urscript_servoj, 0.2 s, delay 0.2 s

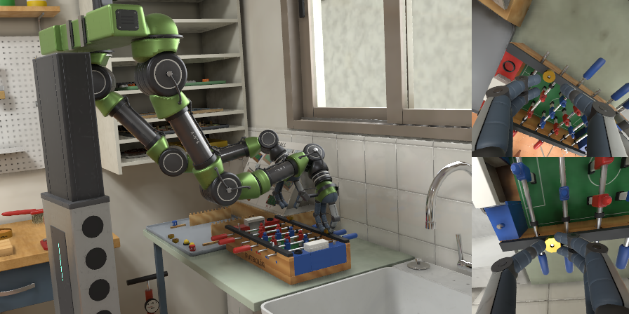R joints 9 19 85 -43 -104 -96, 559 -375 115, -1 -3 -100, 23 97 -3, 13, tips 0 -15 144, 12 15 145, -12 16 146. L joints -32 34 70 25 -71 140, 599 -158 157, 1 0 -100, 34 -94 1, 30, tips 0 24 145, 12 -23 146, -12 -23 146. Torso joints 749. Base. Camera -653 -1521 589, 60 79 -13, 79 -61 -7
servoj([0.1536, 0.3373, 1.4812, -0.7546, -1.8065, -1.6793]) # right
rq_move(228) # right
set_thumb([0.000, -0.015, 0.144]) # right
set_index([0.012, 0.015, 0.145]) # right
set_middle([-0.012, 0.016, 0.146]) # right
servoj([-0.5634, 0.5862, 1.2152, 0.4332, -1.2392, 2.4513]) # left
rq_move(194) # left
set_thumb([0.000, 0.024, 0.145]) # left
set_index([0.012, -0.023, 0.146]) # left
set_middle([-0.012, -0.023, 0.146]) # left
set_torso([0.749])
set_base([0.000, 0.000, 0.0000])

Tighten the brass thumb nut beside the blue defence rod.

servoj([0.1533, 0.3427, 1.4759, -0.7548, -1.8099, -1.6720]) # right
rq_move(254) # right
set_thumb([0.000, 0.009, 0.131]) # right
set_index([0.012, -0.005, 0.136]) # right
set_middle([-0.012, -0.007, 0.136]) # right
servoj([-0.5632, 0.5868, 1.2136, 0.4334, -1.2386, 2.4508]) # left
set_index([0.012, -0.022, 0.146]) # left
set_base([0.000, 0.000, -0.0003])
